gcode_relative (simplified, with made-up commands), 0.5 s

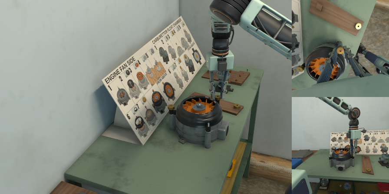R 426 -242 129, 0 0 -100, -88 -48 0, 26. Base. Camera 139 925 807, 41 -76 -50, -90 -44 -6

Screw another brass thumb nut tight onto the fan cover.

G91 G1 X-0.4 Y0.1 Z4.8 A0.3 B-0.1 C16.7 S40.9
